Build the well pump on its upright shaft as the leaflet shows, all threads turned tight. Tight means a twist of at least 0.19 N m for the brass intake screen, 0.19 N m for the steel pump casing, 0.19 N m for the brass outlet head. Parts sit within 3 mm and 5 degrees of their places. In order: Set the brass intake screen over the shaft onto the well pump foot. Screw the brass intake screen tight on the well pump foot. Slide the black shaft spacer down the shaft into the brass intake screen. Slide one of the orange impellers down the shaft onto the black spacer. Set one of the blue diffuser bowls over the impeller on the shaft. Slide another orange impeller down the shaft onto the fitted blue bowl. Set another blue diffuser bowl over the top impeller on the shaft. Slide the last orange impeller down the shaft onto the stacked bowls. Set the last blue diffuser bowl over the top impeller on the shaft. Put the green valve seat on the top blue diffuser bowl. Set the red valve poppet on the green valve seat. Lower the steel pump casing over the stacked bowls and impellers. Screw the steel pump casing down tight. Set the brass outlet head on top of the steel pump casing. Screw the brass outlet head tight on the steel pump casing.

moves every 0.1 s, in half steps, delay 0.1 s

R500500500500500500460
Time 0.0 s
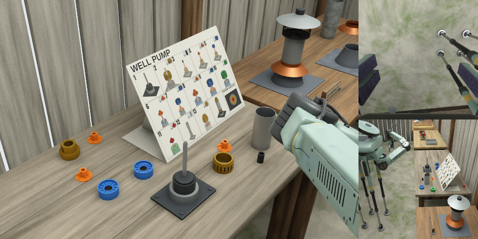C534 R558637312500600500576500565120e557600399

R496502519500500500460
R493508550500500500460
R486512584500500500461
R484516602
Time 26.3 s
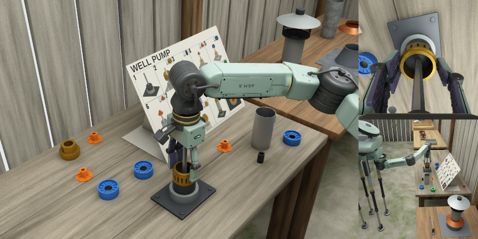C534 R505661438500600500542500409058e592613457

R500500500500628500500
R500500500500630500500
R500500500500630500500
R500500500500626500500
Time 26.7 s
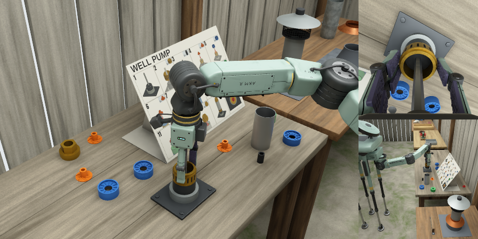C534 R505661438500600500455500411058e593608456

R500500500500628500500
R500500500500626500500
R500500500500628500500e499490496
R500500500500628500500e499498498
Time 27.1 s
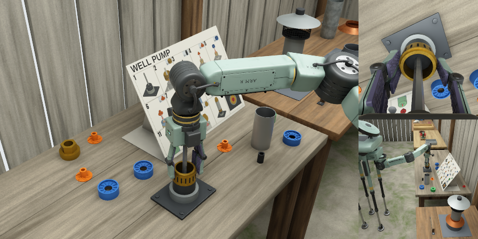C534 R505661438500600500405500469058e594605455

R500500500500628500500e499498498
R500500500500630500500e498506501
R500500500500616500500
R500500500500590500500
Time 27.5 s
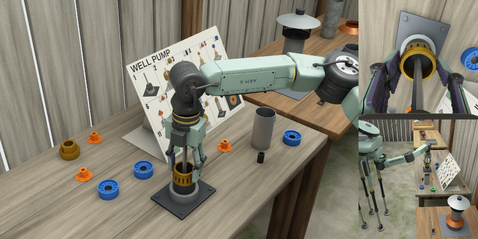C534 R505661438500600500420500560059e594605455

R500500500500562500500
hold
hold
hold
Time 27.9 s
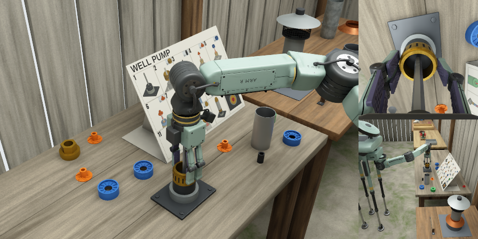C534 R505661438500600500438500578059e594604455

R498500501500506500510
R498500501500506500506
hold
hold
R500484500500502500507
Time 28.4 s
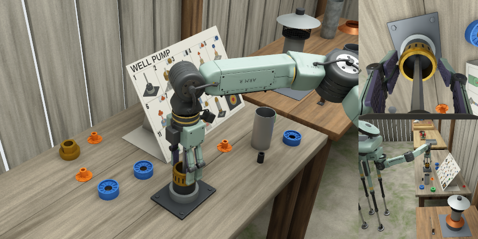C534 R505661438500600500439500579065e594604454

R500454500
R501420497
R501398497
R504394502
